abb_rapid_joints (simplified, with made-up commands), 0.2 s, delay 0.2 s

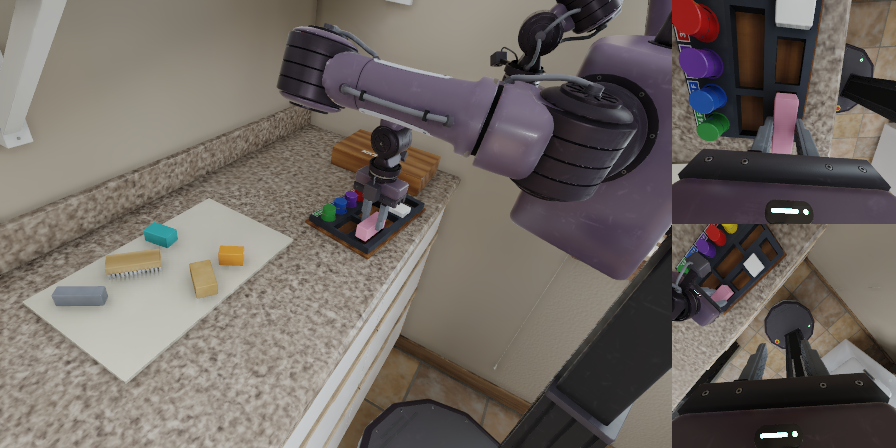R joints 151 31 -110 142 -54 41 -131, 268 -80 291, 0 0 -100, -39 -92 0, 48. L joints 92 25 -110 106 -71 -3 91, 413 72 64, 0 0 -100, -98 -19 0, 29. Torso joints 866. Base. Camera -37 670 577, 56 -59 -59, -65 -75 13
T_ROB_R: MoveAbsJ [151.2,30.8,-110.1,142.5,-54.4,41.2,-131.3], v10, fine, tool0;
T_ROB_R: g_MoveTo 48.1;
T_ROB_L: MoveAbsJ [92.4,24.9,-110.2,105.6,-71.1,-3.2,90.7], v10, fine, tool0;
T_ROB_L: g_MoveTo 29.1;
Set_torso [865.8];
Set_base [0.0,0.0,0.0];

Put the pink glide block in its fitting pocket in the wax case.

T_ROB_L: MoveAbsJ [91.3,24.7,-110.8,104.8,-70.3,-4.1,90.1], v30, fine, tool0;
T_ROB_L: g_MoveTo 0.0;
